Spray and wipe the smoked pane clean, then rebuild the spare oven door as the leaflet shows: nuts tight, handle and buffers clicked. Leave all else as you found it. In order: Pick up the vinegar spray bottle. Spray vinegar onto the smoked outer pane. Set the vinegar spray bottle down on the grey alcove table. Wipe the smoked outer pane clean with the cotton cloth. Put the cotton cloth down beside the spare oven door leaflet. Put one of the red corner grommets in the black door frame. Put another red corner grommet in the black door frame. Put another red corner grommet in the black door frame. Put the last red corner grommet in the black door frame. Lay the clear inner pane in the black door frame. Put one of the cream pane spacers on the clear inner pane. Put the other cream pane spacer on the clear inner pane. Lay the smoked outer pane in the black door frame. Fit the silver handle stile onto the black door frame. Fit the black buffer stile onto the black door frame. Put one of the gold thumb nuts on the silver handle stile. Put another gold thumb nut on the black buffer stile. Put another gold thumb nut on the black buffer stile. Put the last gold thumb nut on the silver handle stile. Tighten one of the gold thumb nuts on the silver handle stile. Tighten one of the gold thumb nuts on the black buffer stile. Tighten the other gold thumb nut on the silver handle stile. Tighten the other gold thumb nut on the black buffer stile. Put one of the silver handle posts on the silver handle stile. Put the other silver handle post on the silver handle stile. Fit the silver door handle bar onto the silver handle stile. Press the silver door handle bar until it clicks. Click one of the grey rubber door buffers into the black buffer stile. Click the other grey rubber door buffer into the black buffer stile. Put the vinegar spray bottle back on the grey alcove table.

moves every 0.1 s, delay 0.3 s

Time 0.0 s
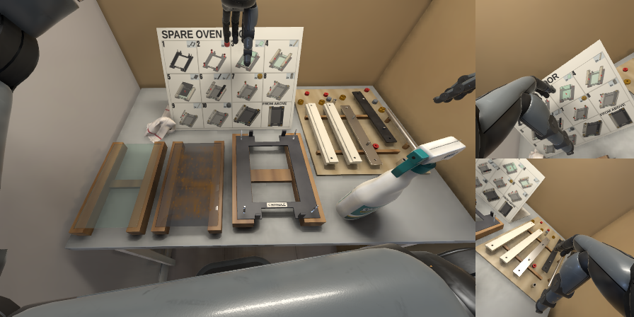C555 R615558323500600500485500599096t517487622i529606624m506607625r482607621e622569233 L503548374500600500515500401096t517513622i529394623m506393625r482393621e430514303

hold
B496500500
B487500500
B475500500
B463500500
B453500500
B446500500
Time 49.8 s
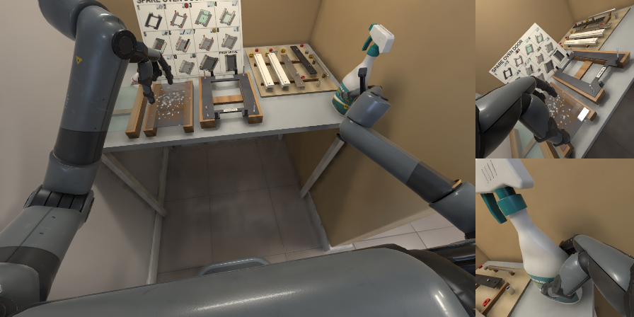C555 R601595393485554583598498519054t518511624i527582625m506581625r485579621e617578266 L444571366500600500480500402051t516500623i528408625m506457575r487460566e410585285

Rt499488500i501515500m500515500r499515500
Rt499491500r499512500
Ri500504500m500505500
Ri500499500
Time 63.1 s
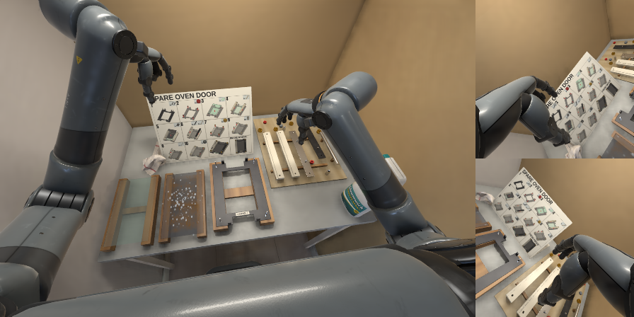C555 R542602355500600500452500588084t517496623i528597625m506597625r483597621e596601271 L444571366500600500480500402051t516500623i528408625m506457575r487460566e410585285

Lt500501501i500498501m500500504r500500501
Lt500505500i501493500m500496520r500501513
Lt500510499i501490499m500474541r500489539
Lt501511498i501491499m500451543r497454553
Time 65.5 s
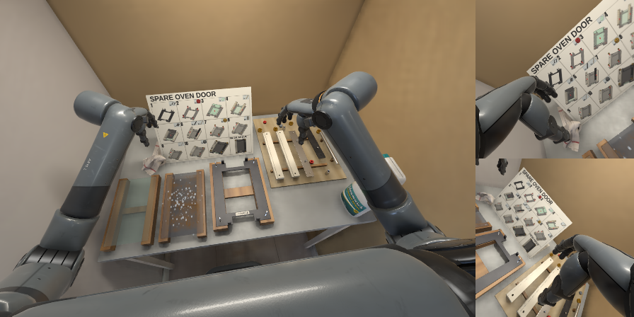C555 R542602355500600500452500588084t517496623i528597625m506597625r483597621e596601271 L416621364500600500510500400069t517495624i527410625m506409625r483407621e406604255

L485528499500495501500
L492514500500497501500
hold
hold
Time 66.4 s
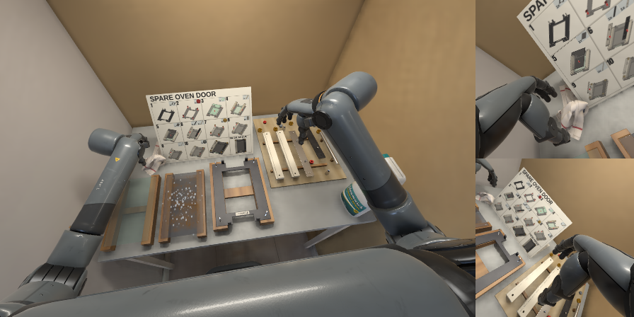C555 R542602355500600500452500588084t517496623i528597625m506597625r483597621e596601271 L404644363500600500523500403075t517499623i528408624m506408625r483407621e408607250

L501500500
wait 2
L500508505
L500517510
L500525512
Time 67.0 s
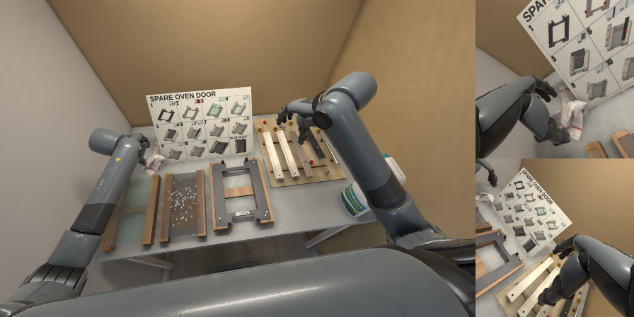C555 R542602355500600500452500588084t517496623i528597625m506597625r483597621e596601271 L404644363500600500523500403075t517499623i528408624m506408625r483407621e408607250

L500529511501500499500
L500525507
L500519504
L500515502
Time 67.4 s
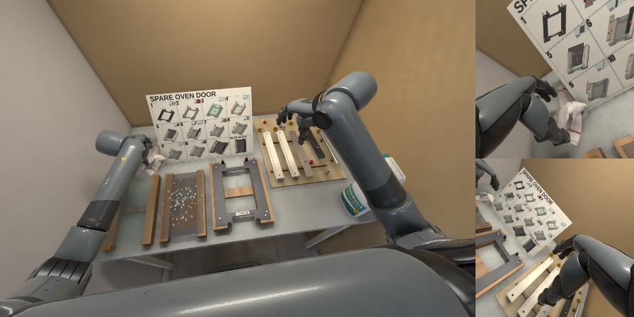C555 R542602355500600500452500588084t517496623i528597625m506597625r483597621e596601271 L404652367500600500523500403075t517499623i528408624m506408625r483407621e411607254

L500514501
L500514501
L500513501
hold
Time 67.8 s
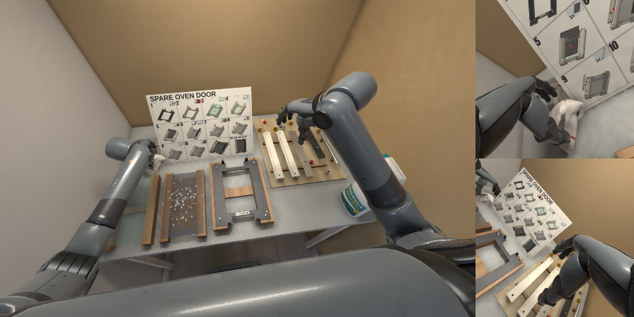C555 R542602355500600500452500588084t517496623i528597625m506597625r483597621e596601271 L404661369501600500523500403075t517499623i528408624m506408625r483407621e413607255

L500502500
hold
hold
Lt500496500i500504500m500503500r500502500
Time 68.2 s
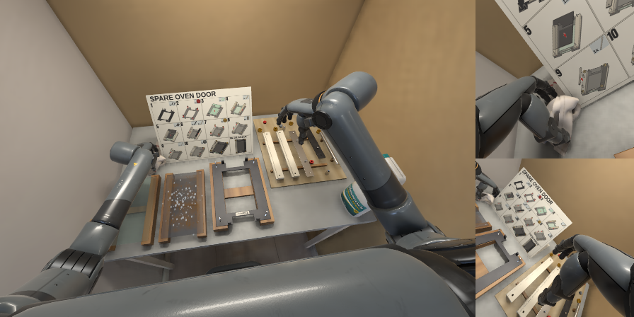C555 R542602355500600500452500588084t517496623i528597625m506597625r483597621e596601271 L404665369501600500523500403075t517499623i528408624m506408625r483407621e414608256

Lt500494500i499506500m500505500r500504500
Lt500494500i499506500m500505500r500504500
Lt500494500i499506500m500505500r500504500
Lt500495500i499506500m500505500r500505500
Lt500495500i499506500m500505500
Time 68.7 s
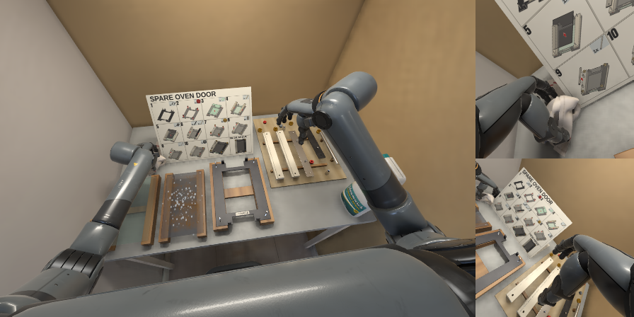C555 R542602355500600500452500588084t517496623i528597625m506597625r483597621e596601271 L404665369501600501523500403067t517495623i527412624m506411625r484410621e414608256

Lt500496500i499505500m500505500r500505500
Lt500496500i500505500m500505500r500505500
Lt500496500i500505500m500505500r500505500
Lt500496500i500504500m500505500r500505500
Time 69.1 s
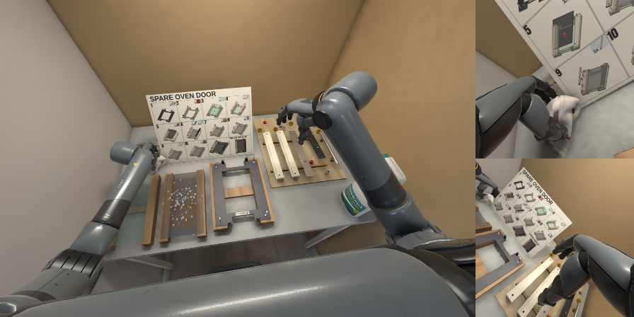C555 R542602355500600500452500588084t517496623i528597625m506597625r483597621e596601271 L404665369501600501523500403054t517489623i527420624m506417625r484415621e414608256

Lt500496500i500505500m500505500r500505500
Lt500496500i500504500m500505500r500505500
Lt500496500i500504500m500505500r500505500
Lt500496500i500504500m500505500r500505500
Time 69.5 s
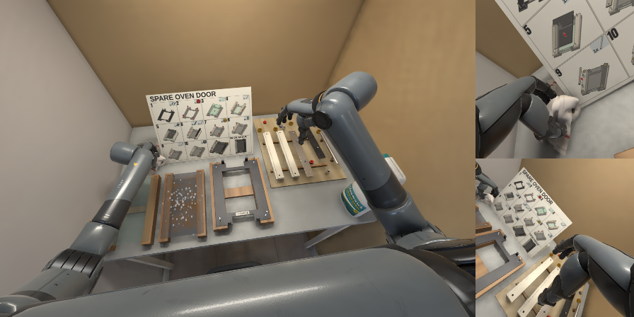C555 R542602355500600500452500588084t517496623i528597625m506597625r483597621e596601271 L404665369501600501523500403044t517484623i526425624m506423625r485421621e414608256

Lt500496500i500504500m500505500r500505500
Lt500496500i500504500m500505500r500506500
Lt500496500i500504500m500505500r500505500
Lt500496500i500504500m500505500r500506500
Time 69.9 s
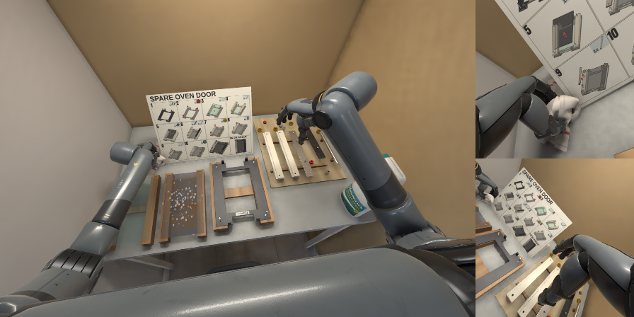C555 R542602355500600500452500588084t517496623i528597625m506597625r483597621e596601271 L404665369501600501523500403034t517480623i526430624m506429625r485427621e414608256

Lt500496500i500504500m500505500r500506500
Lt500496500i500504500m500505500r501506500
Lt500495500i500504500m500505500r501506500
Lt500495500i500504500m500506500r501506500
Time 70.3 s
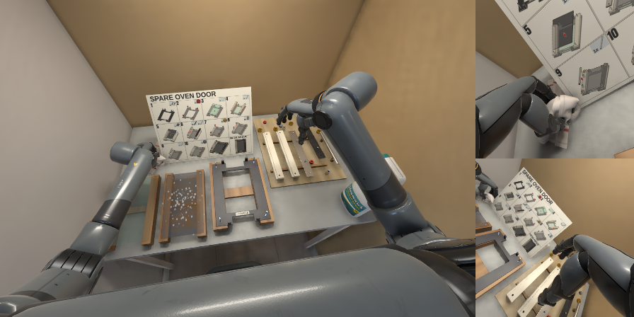C555 R542602355500600500452500588084t517496623i528597625m506597625r483597621e596601271 L404665369501600501523500403024t517476624i525435624m506435625r486434621e414608256

Lt500495500i500505500m500506500r501506500
Lt500495500i500505500m500506500r501506500
Lt500495500i500505500m500506500r501506500
Lt500494500i499505500m500506499r501506499
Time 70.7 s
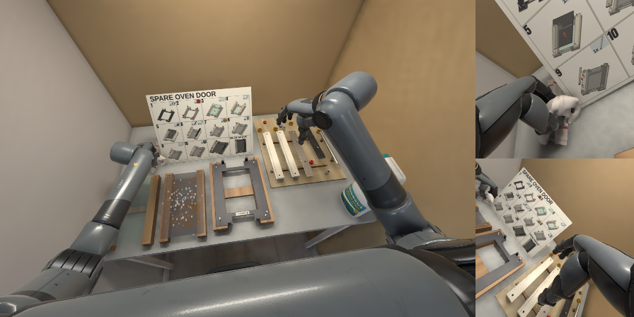C555 R542602355500600500452500588084t517496623i528597625m506597625r483597621e596601271 L404665369501600501523500403014t517471624i525439625m506441625r486441621e414608256

Lt500493500i499506500m500507499r501506499
Lt500492500i499506500m500507499
Lt500496499i499507499r500503500
Lt501487496i499508497m500505497
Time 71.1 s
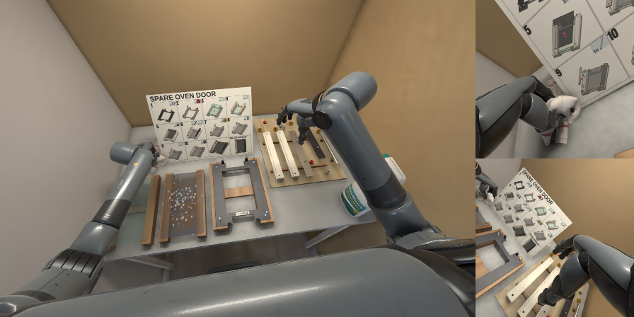C555 R542602355500600500452500588084t517496623i528597625m506597625r483597621e596601271 L404665369501600501523500403006t517468624i524444625m506447626r487449621e414608256

Lt502472490i499516494m500510495
Lt505459481i498521490m500513492
Lt506456478i498522489m500514492
hold
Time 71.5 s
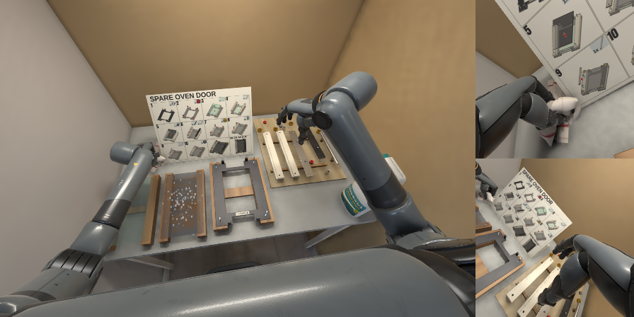C555 R542602355500600500452500588084t517496623i528597625m506597625r483597621e596601271 L404665369501600501523500403002t517468625i524450625m506449626r487452621e414608256

hold
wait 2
L494496494t506458479
L489492489
L487489484500499501500
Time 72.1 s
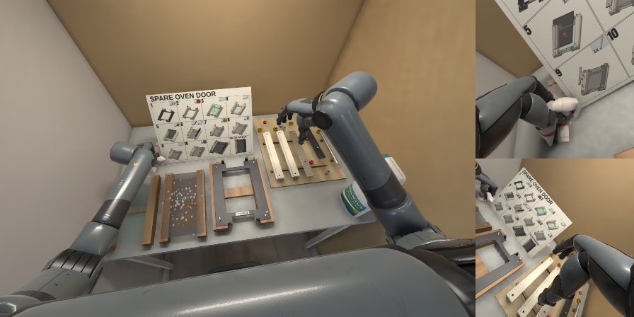C555 R542602355500600500452500588084t517496623i528597625m506597625r483597621e596601271 L404665369501600501523500403001t517466625i524449625m506449626r487452621e414608256

L486487481
L487485480
L489485480
L491487481
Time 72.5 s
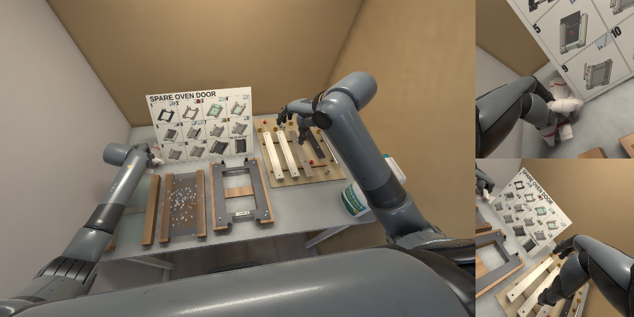C555 R542602355500600500452500588084t517496623i528597625m506597625r483597621e596601271 L399661364500600501524501403001t517466625i524449625m506449626r487453621e410608249

L494490484
L497495491
L499499497
hold
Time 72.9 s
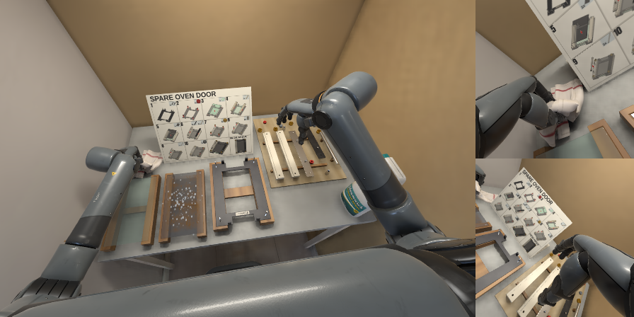C555 R542602355500600500452500588084t517496623i528597625m506597625r483597621e596601271 L395655355500600501524501403001t517466625i524449625m506449626r487453621e407607241

hold
hold
L500499500e503502502
Le514508503
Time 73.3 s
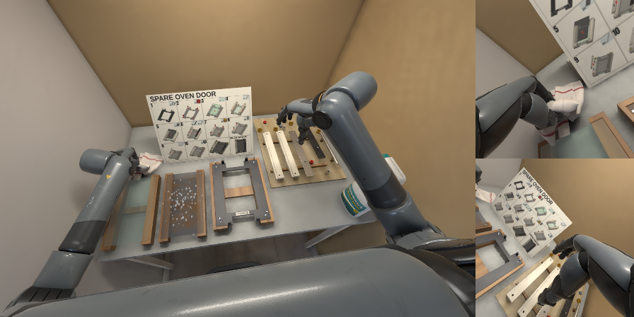C555 R542602355500600500452500588084t517496623i528597625m506597625r483597621e596601271 L394655353500600501524501403001t517466625i524449625m506449626r487453621e406607240

L500499501e524512505
Le528512507
Le528511508
Le524509507
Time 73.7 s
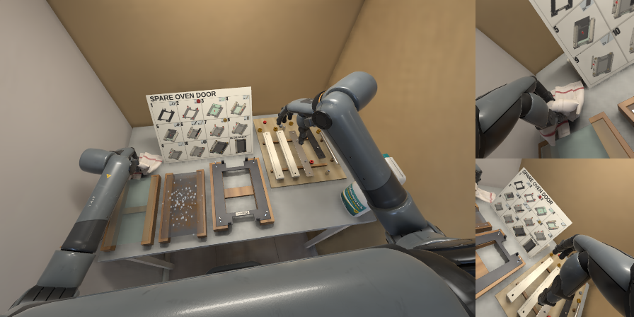C555 R542602355500600500452500588084t517496623i528597625m506597625r483597621e596601271 L394654354500600501524501403001t517466625i524449625m506449626r487453621e412610241

hold
hold
hold
hold
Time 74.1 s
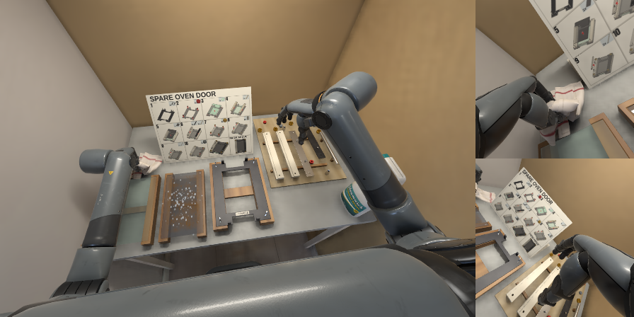C555 R542602355500600500452500588084t517496623i528597625m506597625r483597621e596601271 L394654354500600501524501403001t517466625i524449625m506449626r487453621e421614244

hold
hold
L501489500500504500500
L502476500500509500500
L503461501500514500500
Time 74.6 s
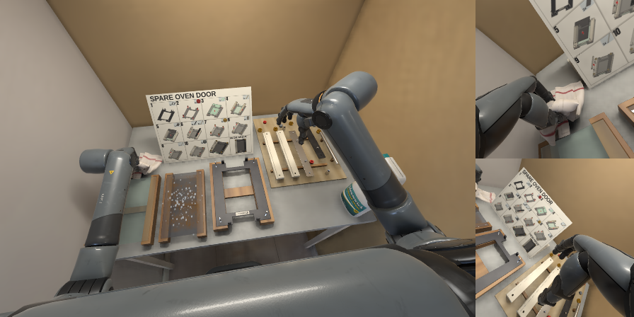C555 R542602355500600500452500588084t517496623i528597625m506597625r483597621e596601271 L394654354500600500524500403001t517466625i524449625m506449626r487453621e421614244

L505450502500518499500
L507446502499520499500
L511448499499520500500
L523457494500519499500
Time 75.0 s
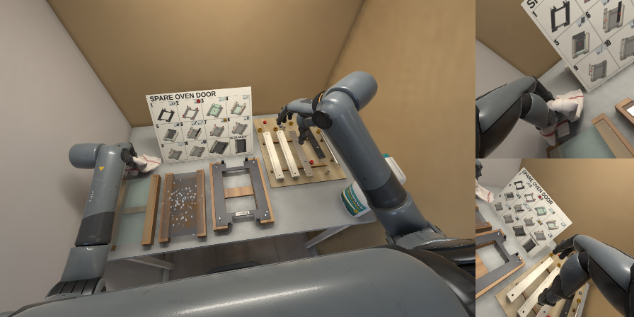C555 R542602355500600500452500588084t517496623i528597625m506597625r483597621e596601271 L395642354500600501509501400000t517466625i524449625m506449626r487453621e414611245

L535469487500517499500
L544476482500515500500
L548479480499515500500e506504497
L549480480499515499500
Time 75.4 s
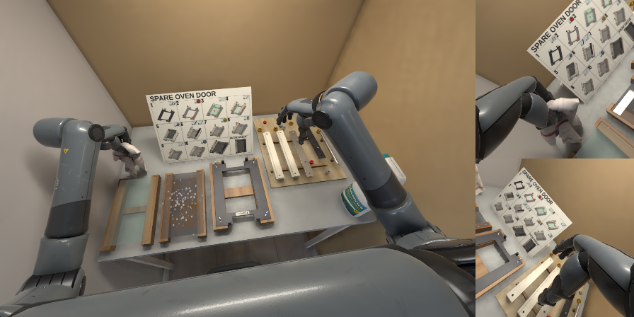C555 R542602355500600500452500588084t517496623i528597625m506597625r483597621e596601271 L403622352500600501480501402000t517466625i524449625m506449626r487453621e408607247

L549483481499514499500
L542493483499512499500
L533506486500510499500
L520526491500507500500
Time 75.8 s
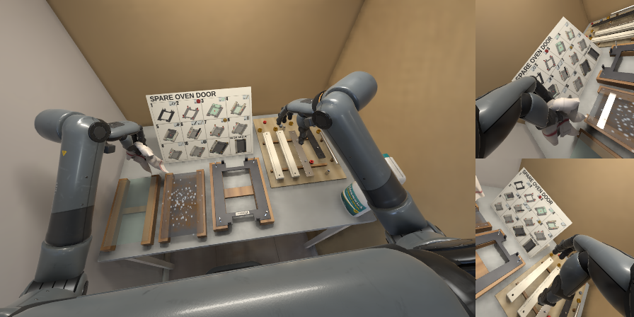C555 R542602355500600500452500588084t517496623i528597625m506597625r483597621e596601271 L423612344500600501459501409000t518465625i524448625m506449626r487453621e410609246

L508545497
L502554500
L500555500500500499500e512506481
L499551500
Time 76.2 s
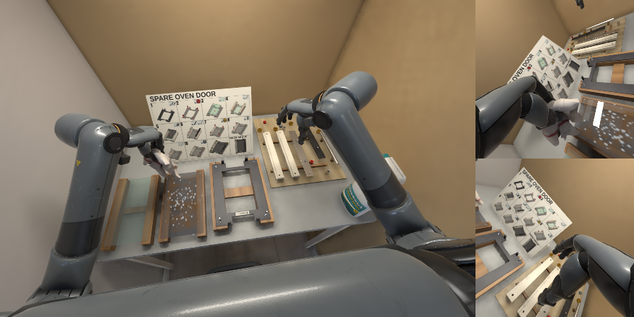C555 R542602355500600500452500588084t517496623i528597625m506597625r483597621e596601271 L435619339500600501448500415000t518465625i524448625m506449626r487453621e413611240

L500544500
L500534500
L500527499
L500522499
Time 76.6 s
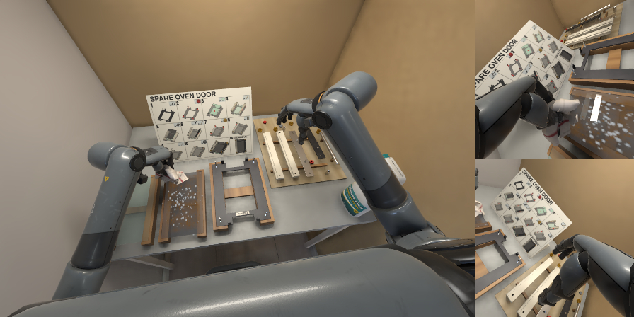C555 R542602355500600500452500588084t517496623i528597625m506597625r483597621e596601271 L436642339501600500448500415000t518465625i524448625m506449626r487453621e417613233

L500518500
L500510500
L500504500
hold
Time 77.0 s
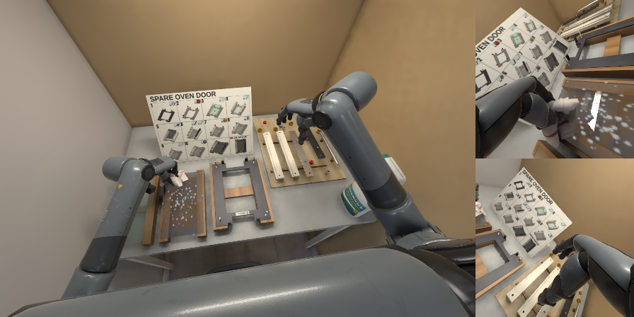C555 R542602355500600500452500588084t517496623i528597625m506597625r483597621e596601271 L436654339501600500448500415000t518465625i524448625m506449626r487453621e418614232

hold
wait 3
L499500502
L494502508
L490503511
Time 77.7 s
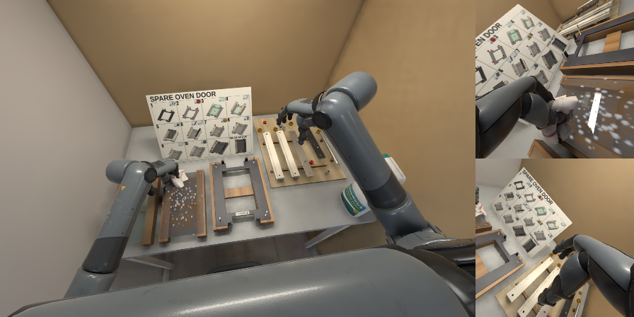C555 R542602355500600500452500588084t517496623i528597625m506597625r483597621e596601271 L435656339500600500448500415000t518465625i524448625m506449626r487453621e419614232

L493503498
L498502481
L502502468
L504502462
